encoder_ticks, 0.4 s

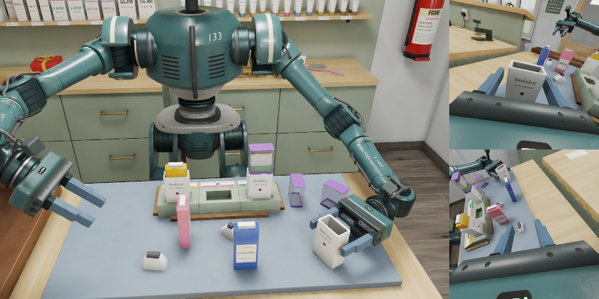R joints 80 38 -69 55 -54 75 -70, 625 -182 197, 13 81 -58, 99 -17 0, 43. L joints 39 40 -30 52 -41 68 -97, 606 276 84, 45 -89 -4, -89 -45 0, 80. Torso joints 386. Base. Camera 1153 27 640, -85 5 -52, 6 100 0
2959,2480,1261,2671,1430,2905,1257,43,2494,2499,1710,2641,1583,2825,944,80,386,0,0,2048

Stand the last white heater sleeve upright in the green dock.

2959,2480,1261,2670,1430,2905,1256,43,2531,2549,1640,2712,1499,2769,1049,80,386,0,0,2048
